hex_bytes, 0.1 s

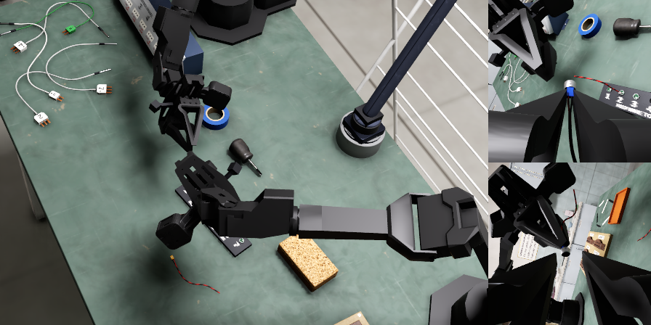R 15 1048 761, 28 2 -96, -31 95 -7, 20. L 35 1040 695, -19 58 79, 66 67 -33, 5. Camera 1227, 9 82 57, 99 -10 0

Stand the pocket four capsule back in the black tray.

87D82579380F7FF814B3C88E8E179B72D77B943FFF
